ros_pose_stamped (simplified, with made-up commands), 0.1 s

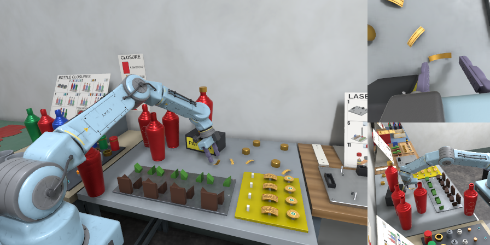R 668 -274 29, -11 -40 -91, -97 24 1, 55. Base. Camera -195 -453 500, 88 33 -34, 32 -94 -8
pose: {position: {x: 0.6682, y: -0.2736, z: 0.0286}, orientation: {x: 0.604, y: -0.769, z: 0.126, w: 0.167}}
gripper: {position: 0.0545}
base: {forward: 0.0000, left: 0.0000, turn_left: 0.000}

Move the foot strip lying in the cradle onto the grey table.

pose: {position: {x: 0.6679, y: -0.2806, z: 0.0143}, orientation: {x: 0.602, y: -0.771, z: 0.125, w: 0.167}}
base: {forward: 0.0000, left: -0.0002, turn_left: 0.000}
